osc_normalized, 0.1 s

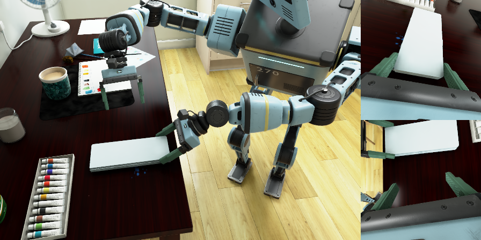R 628 -411 849, 37 38 -85, 72 -70 0, 110. L 690 -228 778, 51 -65 -56, -79 -61 -1, 101. Camera 1241 142 1452, -67 -37 -65, -48 88 0

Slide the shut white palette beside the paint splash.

[0.000, -0.001, 0.000, 0.000, 0.000, 0.000, -1.00, -0.001, -0.015, -0.023, 0.003, 0.005, -0.003, -0.74]
